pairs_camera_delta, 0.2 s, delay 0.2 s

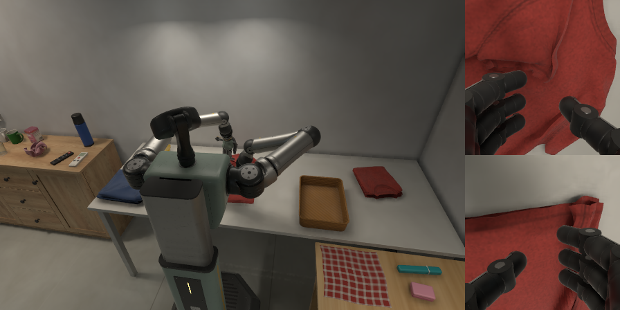R -9 188 1504, -32 73 61, -94 -30 -13, 28, tips 0 -24 145, 23 22 147, 0 22 146, -23 22 147. L -1 -2 1721, 18 67 72, 54 -68 49, 30, tips 0 25 145, 23 -23 147, 0 -23 147, -23 -23 147. Base. Camera 1108, -7 -81 -58

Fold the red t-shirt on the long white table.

R: position x=+76 y=-34 z=+1 rotation rx=-1.1 ry=+1.8 rz=-6.4 grip=+1 thumb thumb_x=+0 thumb_y=+0 thumb_z=+0 index index_x=+0 index_y=+0 index_z=+0 middle middle_x=+0 middle_y=+1 middle_z=-1 ring ring_x=+0 ring_y=+0 ring_z=+0 | L: position x=-27 y=+13 z=-34 rotation rx=-4.8 ry=-12.5 rz=-9.3 grip=+1 thumb thumb_x=+0 thumb_y=+1 thumb_z=+0 index index_x=+0 index_y=+1 index_z=+0 middle middle_x=+0 middle_y=-1 middle_z=+0 ring ring_x=+0 ring_y=+1 ring_z=+0 | base forward=+0 left=+0 turn_left=+0.0
